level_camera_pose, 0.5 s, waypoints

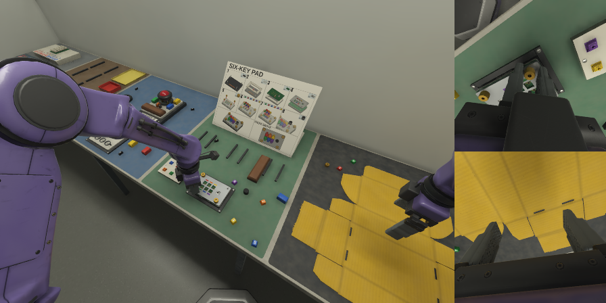R 446 484 197, 0 100 0, -66 0 -75, 94. L -119 600 358, 0 100 0, -29 0 96, 23. Base. Camera 637, 0 75 66, 100 0 0
R612621299500600500434500425094 L470650340500600500471500596023 B500500500

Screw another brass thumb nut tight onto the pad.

R611621299 L470650340500600500522500598009
